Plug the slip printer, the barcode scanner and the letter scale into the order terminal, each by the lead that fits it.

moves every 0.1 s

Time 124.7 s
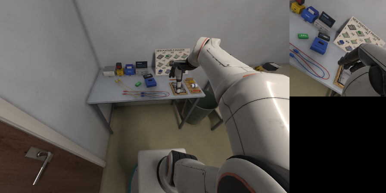C547 R547601376499600500495500600136t521485675i530648677m506649678r482650673l460647646e531533243

hold
B501503500
B505509500
R499500500 B511519501
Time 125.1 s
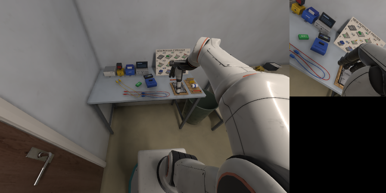C547 R547601376499600500495500600136t521484675i530648677m506649678r482650673l460647646e531533243

B517528501
B521536501
B524543501
B528550502
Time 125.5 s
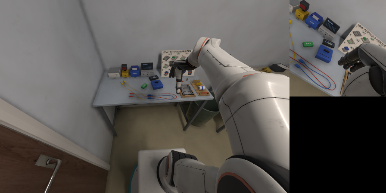C547 R547601376499600500495500600136t521484675i530648677m506649678r482650673l460647646e533533242

B531554502
B533558502
B533558502
B534559502
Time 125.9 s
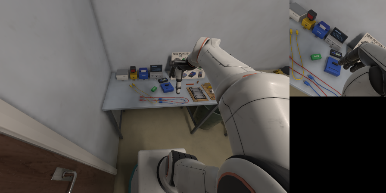C547 R547601376499600500495500600136t521484675i530648677m506649678r482650673l460647646e531533244

B533557502
B531554501
B528550501
B524543502
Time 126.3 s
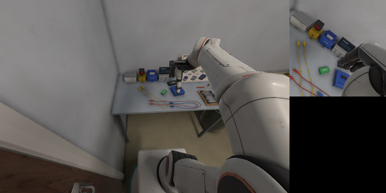C547 R547601376499600499495501600136t521484675i530648677m506649678r482650673l460647646e534533242

B520535502
B516528501
B510518500
B505509500
